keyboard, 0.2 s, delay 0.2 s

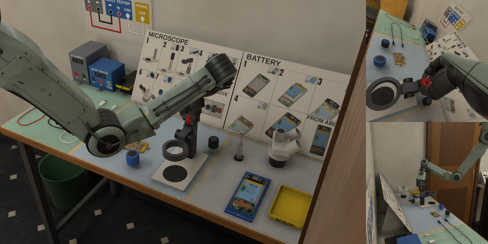R 34 696 973, 0 100 0, -43 0 90, 22, tips 20 36 148, 31 75 149, 8 78 149, -13 48 76. Base. Camera 863, 1 59 81, 100 -1 0

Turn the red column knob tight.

> d1 e20 x15 ring 0 1 -2
